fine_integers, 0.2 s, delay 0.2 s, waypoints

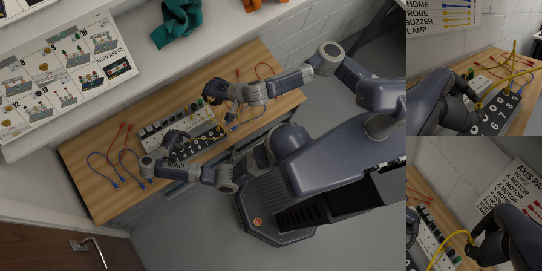R 361 360 341, 10 17 -98, 75 64 19, 2, tips 15 35 124, 16 58 125, 7 45 63, -10 43 56, -22 41 51. L 310 463 120, -4 -68 -73, -94 27 -20, 2, tips 16 -34 124, 18 -57 126, 7 -45 63, -10 -43 56, -22 -42 51. Base. Camera -116 538 1444, 31 -10 -95, -30 -96 1
36130,35984,34059,12876,28214,3026,154,1531,3463,12415,1582,5765,12546,660,4469,6316,-1033,4310,5559,-2182,4149,5069,30967,46350,11989,14599,-21049,7980,207,1594,-3384,12380,1779,-5699,12554,667,-4482,6284,-1008,-4295,5590,-2168,-4167,5128,0,0,0

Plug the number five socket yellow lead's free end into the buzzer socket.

35974,33433,31647,15075,30135,4432,39,1689,5157,11819,1869,4084,11938,654,4479,6350,-1056,4342,5537,-2138,4145,5066,31233,46805,12428,15385,-20115,6639,0,1841,-4969,11868,1916,-4117,11937,667,-4483,6274,-1021,-4331,5565,-2087,-4068,5197,3,-24,-1
